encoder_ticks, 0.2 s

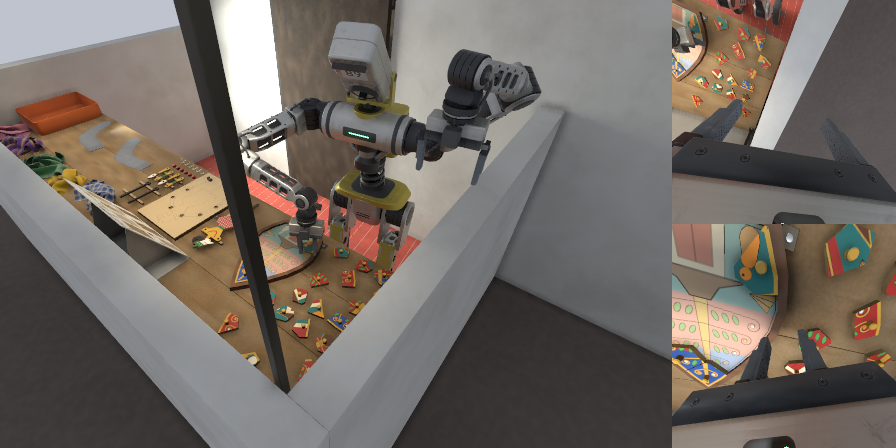R joints 82 28 -109 115 -114 70 -107, 356 -63 79, 11 4 -99, -34 94 0, 38. L joints -13 138 35 80 136 -108 19, 377 339 539, 0 0 -100, 0 100 0, 110. Torso joints 468. Base. Camera 1062 454 960, -65 -37 -66, -49 87 -1
2982,2366,805,3358,754,2849,834,38,1900,3622,2448,2954,3595,814,2261,110,468,0,0,2048

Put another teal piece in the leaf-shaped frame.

2967,2316,847,3247,828,2882,927,38,1900,3622,2448,2954,3595,814,2261,110,468,0,0,2048
